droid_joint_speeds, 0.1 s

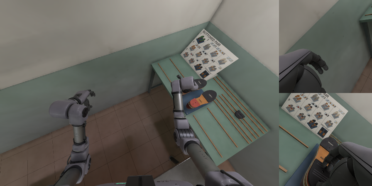R joints 20 4 84 -29 -88 63, 540 -397 961, 0 0 -100, 39 -92 0, 35, tips 15 22 124, 23 73 125, 5 73 125, -11 40 66, -27 37 59. L joints 1 16 134 13 -97 11, 430 310 1058, 0 0 -100, -100 0 0, 63, tips 15 -7 124, 24 -86 125, 5 -86 125, -11 -40 66, -27 -38 59. Torso joints 563. Base. Camera 219 -2 1652, 39 -2 -92, -4 -100 0

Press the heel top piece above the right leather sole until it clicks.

[0.01, 0.00, 0.02, 0.00, -0.02, -0.01, 0.59, -0.005, -0.013, 0.000, 0.000, 0.000, 0.000, 0.000, 0.000, 0.000, 0.000, 0.000, 0.000, 0.000, 0.000, 0.000, 0.00, 0.00, 0.00, 0.00, 0.00, 0.00, 0.33, 0.000, 0.000, 0.000, 0.000, 0.000, 0.000, 0.000, 0.000, 0.000, 0.000, 0.000, 0.000, 0.000, 0.000, 0.000, 0.000, 0.000, 0.000, 0.00]
